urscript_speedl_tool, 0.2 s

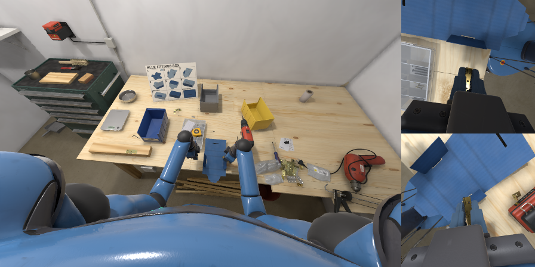R 160 786 338, -20 97 15, 59 0 81, 14. L -33 782 346, 20 98 -2, -11 0 -99, 12. Base. Camera 1684, 0 83 55, 100 0 0

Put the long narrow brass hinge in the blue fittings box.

speedl(in_tool([0.100, -0.018, 0.037, 0.17, -0.02, -0.69]), a=5) # right
rq_move(230) # right
speedl(in_tool([0.000, 0.000, 0.000, 0.00, 0.00, 0.00]), a=5) # left
rq_move(232) # left
set_base([0.000, 0.000, 0.00])
